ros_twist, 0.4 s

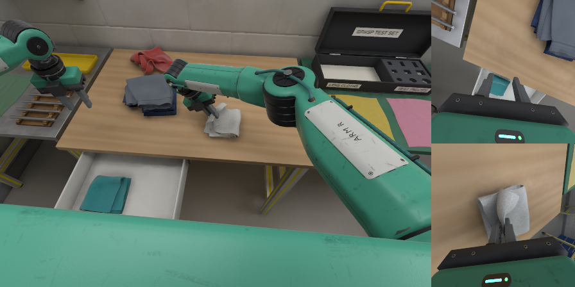R 634 57 841, -5 -54 -84, -7 -83 55, 9. L 535 474 966, 0 0 -100, 26 -97 0, 44. Base. Head 5 57. Camera 125 10 1438, 54 4 -84, 9 -100 0

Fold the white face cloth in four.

right_twist: {linear: {x: 0.000, y: 0.017, z: -0.017}, angular: {x: -0.07, y: 0.01, z: 0.01}}
right_gripper: {position: 0.006}
left_twist: {linear: {x: 0.000, y: 0.000, z: 0.000}, angular: {x: 0.00, y: 0.00, z: 0.00}}
left_gripper: {position: 0.044}
cmd_vel: {linear: {x: 0.000, y: 0.000}, angular: {z: 0.000}}
head: {pan: 0.00, tilt: 0.00}
